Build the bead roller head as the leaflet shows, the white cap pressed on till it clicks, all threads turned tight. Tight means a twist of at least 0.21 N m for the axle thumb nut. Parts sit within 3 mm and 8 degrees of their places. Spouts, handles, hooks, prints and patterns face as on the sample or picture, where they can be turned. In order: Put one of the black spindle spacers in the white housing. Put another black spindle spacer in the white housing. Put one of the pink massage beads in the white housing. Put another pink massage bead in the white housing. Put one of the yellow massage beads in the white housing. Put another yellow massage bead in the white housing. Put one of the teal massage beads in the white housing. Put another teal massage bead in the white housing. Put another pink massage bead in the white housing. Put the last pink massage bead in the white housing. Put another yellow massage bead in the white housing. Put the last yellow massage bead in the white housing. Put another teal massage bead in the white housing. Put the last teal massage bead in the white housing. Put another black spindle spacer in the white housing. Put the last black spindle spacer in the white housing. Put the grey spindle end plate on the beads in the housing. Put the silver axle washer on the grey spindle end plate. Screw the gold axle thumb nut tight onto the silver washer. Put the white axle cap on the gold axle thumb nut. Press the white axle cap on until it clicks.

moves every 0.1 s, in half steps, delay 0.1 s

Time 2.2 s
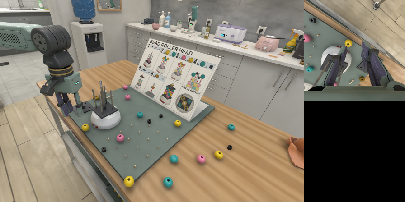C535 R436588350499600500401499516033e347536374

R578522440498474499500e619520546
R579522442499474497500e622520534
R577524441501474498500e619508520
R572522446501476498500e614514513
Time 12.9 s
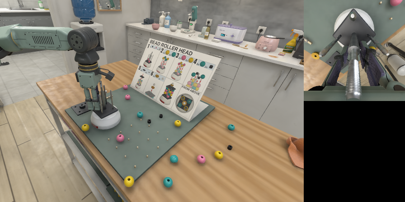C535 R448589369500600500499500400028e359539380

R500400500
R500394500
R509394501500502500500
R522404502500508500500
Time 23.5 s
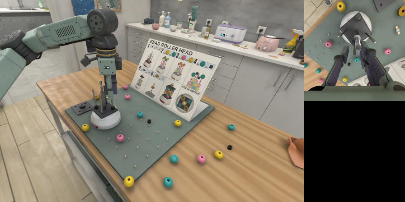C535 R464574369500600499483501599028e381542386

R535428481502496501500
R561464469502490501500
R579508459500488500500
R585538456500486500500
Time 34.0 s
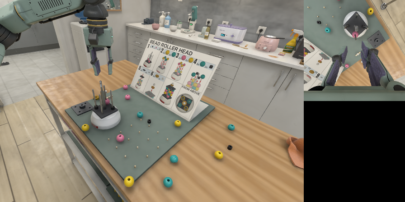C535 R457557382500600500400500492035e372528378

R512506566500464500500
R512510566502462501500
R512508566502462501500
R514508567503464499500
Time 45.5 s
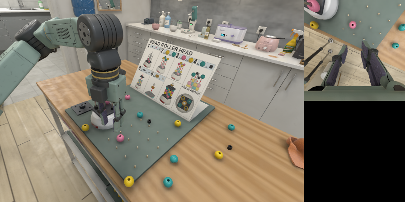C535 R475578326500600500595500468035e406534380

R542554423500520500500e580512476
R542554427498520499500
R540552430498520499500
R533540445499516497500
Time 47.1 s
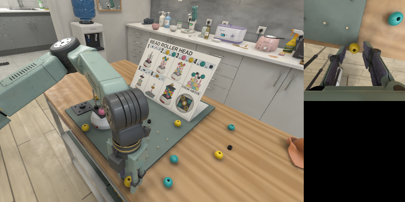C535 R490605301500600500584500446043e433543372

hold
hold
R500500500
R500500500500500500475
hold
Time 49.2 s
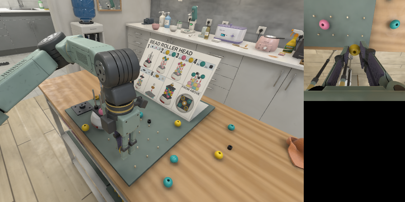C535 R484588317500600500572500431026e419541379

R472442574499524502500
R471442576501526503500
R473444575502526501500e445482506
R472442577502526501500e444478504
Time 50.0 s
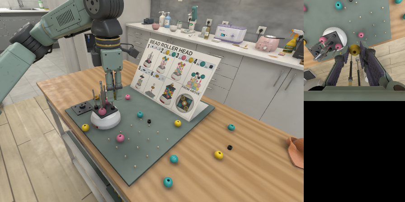C535 R471562351500600500542500409026e394536383

R472472574502522501500e458486496
R478484559502518501500e474502501
R487494541502512501500
R492500521502506501500
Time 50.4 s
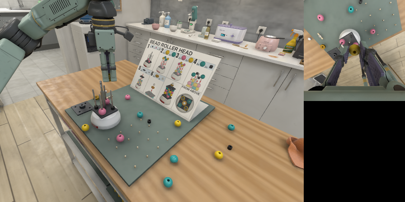C535 R465555366500600499526499403026e386534383

R496500507
R500500500
hold
hold
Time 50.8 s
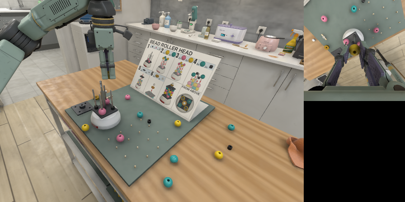C535 R464555369499600500523500403026e385535383

hold
R500522500e485496498
R500544500e472494497
R498552499e476506502
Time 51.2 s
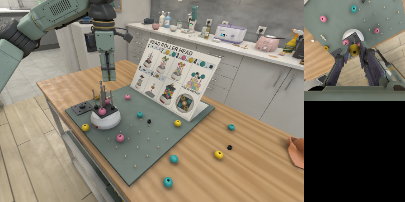C535 R464559369499600500523500403026e384534383

R498552499
R500542500
R501534503
R500540500
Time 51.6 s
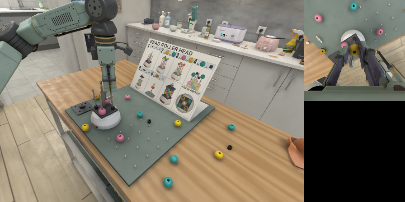C535 R464568369499600500523500403026e381537383

R500552500
R500560500
R500560500
R500554500
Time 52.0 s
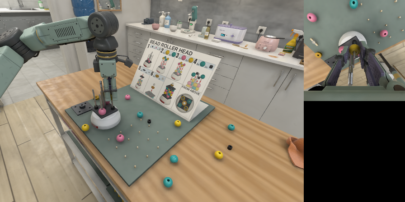C535 R464580369499600500523500403026e379542385

R500546500
R500524500
hold
hold
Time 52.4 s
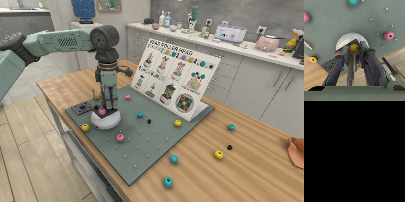C535 R464588369499600500523500403026e378546387

R500500500500500500510
R500500500500500500509
hold
hold
R500496500
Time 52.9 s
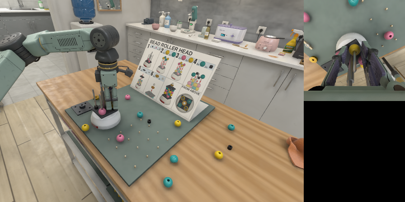C535 R464588369499600500523500403035e378546387

R500480500
R500460500
R500436500
R500416500
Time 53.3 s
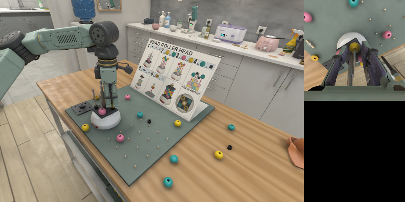C535 R464584369499600500523500403035e379544386

R500404500
R498404499
R487412490500502500500
R470422480500504500500
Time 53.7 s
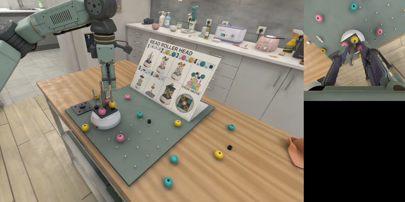C535 R464564369500600500523500403035e381535383

R446454465500506500500
R427492454500508500500e447508499
R429530455500510500500
R438558460499512502500
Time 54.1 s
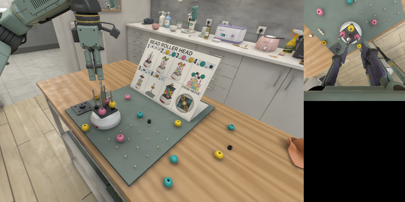C535 R454554362500600500519500402035e374531380

R456580471499512502500e447532503
R474594482499510502500e450524498
R481600489499508502500e463532503
R483600490497508501500
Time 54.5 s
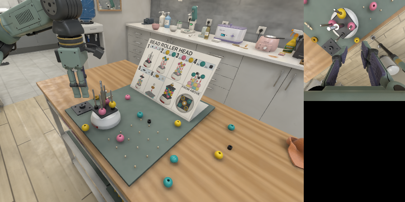C535 R444569356500600501511501401035e362537381

R486592489498510499500
R486584489500508500500
R489564491500506500500
R493542496500504500500
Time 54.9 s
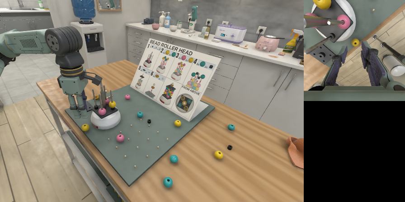C535 R440590353500600500505500400035e357548383

R496522500
hold
hold
hold
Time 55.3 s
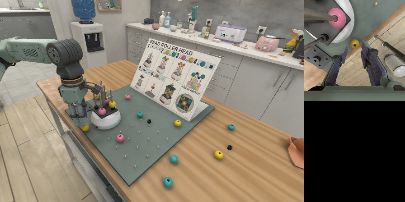C535 R439596353500600500503500400035e356551383

R501514498
R501530498
R501536498
R500534500
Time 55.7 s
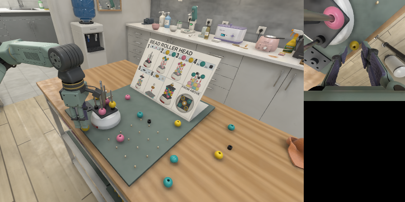C535 R440600353500600500503500400035e356552384

R500532500
R500528500
R500514500
hold
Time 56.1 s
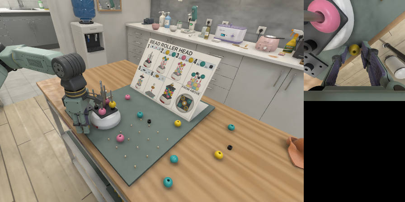C535 R440606352500600500503500400035e356555384

R500500500
hold
R500500500500500500483
hold
hold
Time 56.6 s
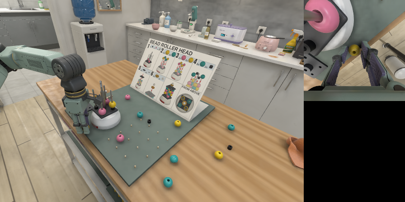C535 R440607352500600500503500400031e356555384

hold
hold
hold
hold
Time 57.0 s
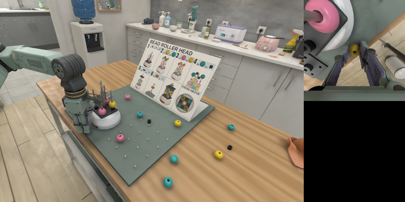C535 R440606352500600500503500400026e356555385

hold
R500498500
R500482500
R501464503500502500500
R502448504500504500500
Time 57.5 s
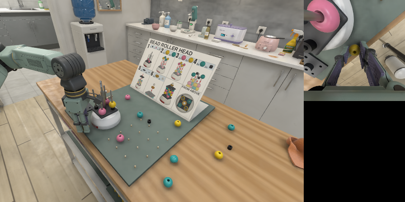C535 R440605352500600500503500400026e356555384

R505434508498504499500
R506420513500508500500
R507412516499510502500e504438481
R509406517499510502500e504430477
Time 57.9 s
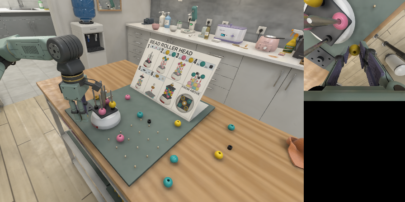C535 R440591354500600500499500400026e357549383

R509402517500510500500
R509404517500512500500
R511408521500512500500
R515420533500510500500
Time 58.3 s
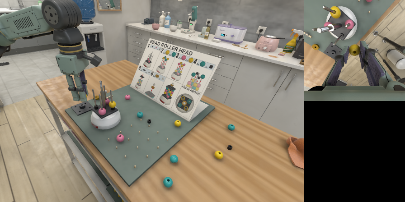C535 R442569358500600500490500400026e359537379

R522438546502510501500
R523464547502510501500
R518488536
R511498521
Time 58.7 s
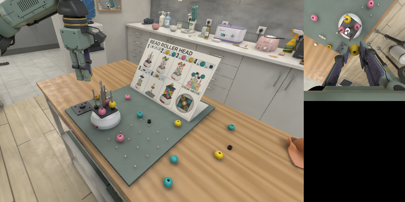C535 R446556366500600500483500402026e365532379

hold
hold
R500500500500502500500
hold
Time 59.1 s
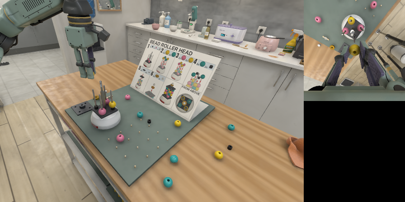C535 R448555369500600500482500402026e367533380

hold
R498522499
R498544499
R499554502
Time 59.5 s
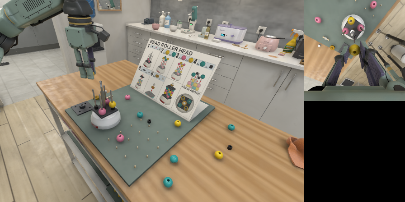C535 R447557369500600500481500402026e366533380

R499552502
R500540500
R500532500
R500540500
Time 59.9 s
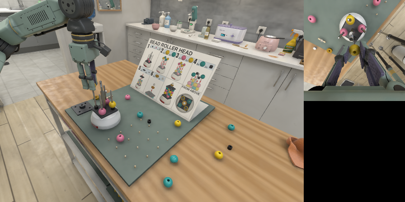C535 R447568369500600500481500402026e364539382

R500552500
R500560500e481504496
R500558500e477494491
R498552499
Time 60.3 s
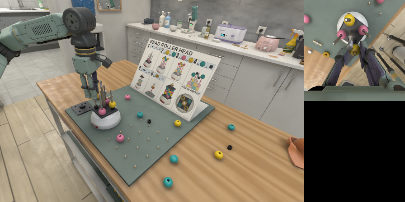C535 R447579369499600500481500402026e362542382

R500544500
R500526500
hold
hold
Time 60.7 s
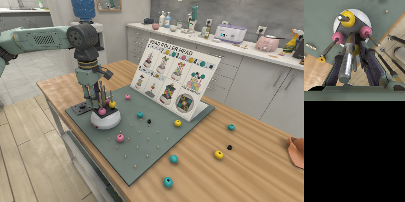C535 R447588369500600500481500402026e360544383

hold
R500500500500500500510
R500500500500500500509
hold
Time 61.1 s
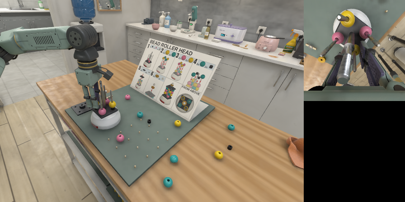C535 R447588369500600500481500402028e360544383

hold
R500496500
R500478500
R500458500
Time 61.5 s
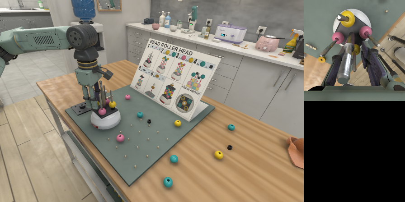C535 R447588369500600500481500402035e360544383

R500432500
R500412500
R502404501
R504406500500496500500
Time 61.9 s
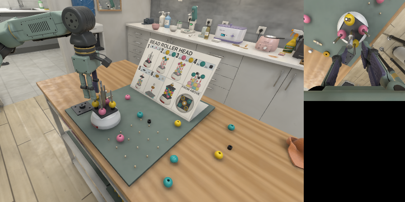C535 R447574369500600500481500402035e361538380

R520428502500486500500
R534454506500476500500
R544478508500468500500
R549494508500464500500
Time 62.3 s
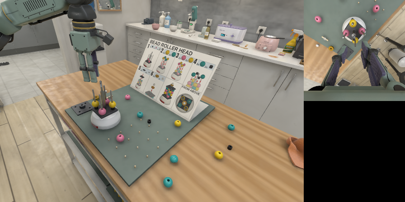C535 R451557369500600500491500400035e367528377

R550500509500462500500e546488502
R546502509500464500500e548504510
R546508509501464498500e543504507
R543512507503464499500e540506508
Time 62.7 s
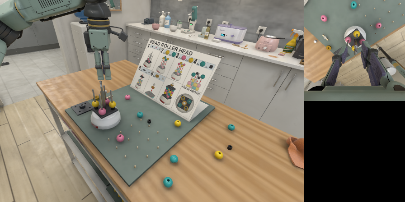C535 R462557371500600499519499402035e377525377

R539516505502464501500e538514511
R536522506500464500500e533510508
R534526506501464498500e524506503
R529530506501464498500e522512506
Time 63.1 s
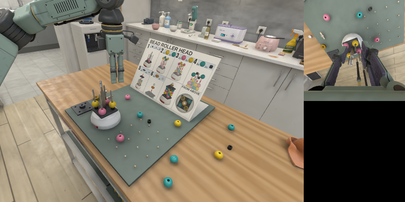C535 R471560373499600500545500411035e385527379

R530536504501464498500e524526514
R526540507500464500500e521522512
R524542503500464500500
R523542504501464498500
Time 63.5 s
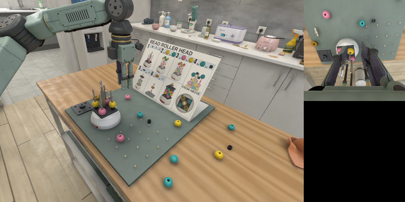C535 R477568374499600500568500426035e390531381

R524542503501466498500
R524542503500466500500e518524509
R525542506500464500500e524536514
R525544506500464500500e519530511
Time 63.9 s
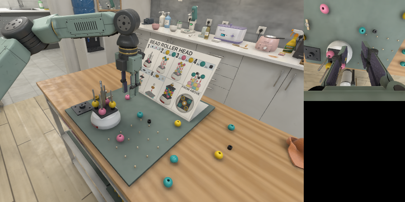C535 R482577375500600500585501447035e394533382

R525544506500462500500
R524540503501464498500
R524542503501464498500
R524542503500464500500
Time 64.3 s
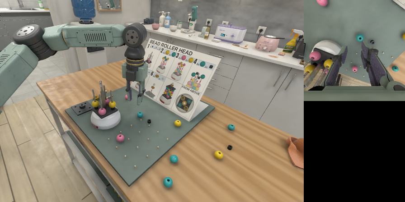C535 R487587376500600500596501473035e399538383

R521538503500468500500
R519532504501474498500
R511518502501484498500
hold
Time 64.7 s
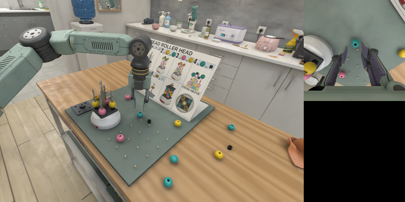C535 R492595376499600500600501497035e403540383

hold
hold
hold
R499516502500500500508
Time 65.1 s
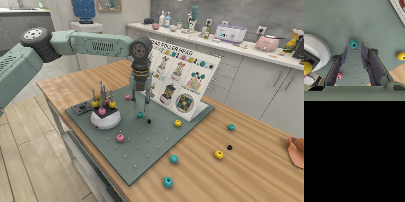C535 R493596376500600501600500499035e403540383

R499530502
R499536502
R500534500
R500532500
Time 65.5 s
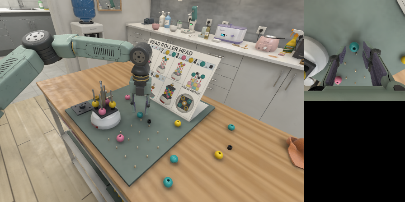C535 R492602377500600500600500499043e403542384

R500528500
R500516500
hold
hold
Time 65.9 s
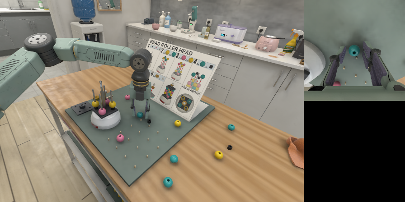C535 R492607377500600500600500499043e403545385

R500500500500500500475
hold
hold
hold
hold
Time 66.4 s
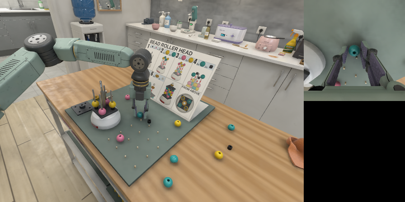C535 R492607377500600500600500499028e403545385

hold
hold
R500500500500500500491
R498496499
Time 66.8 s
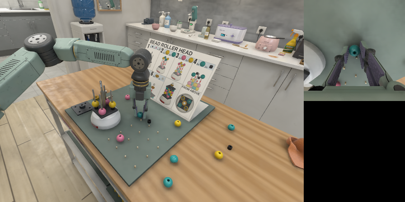C535 R492607377500600500600500499026e403545385

R498482499
R497464498500502500500
R489446496
R480436490500504500500
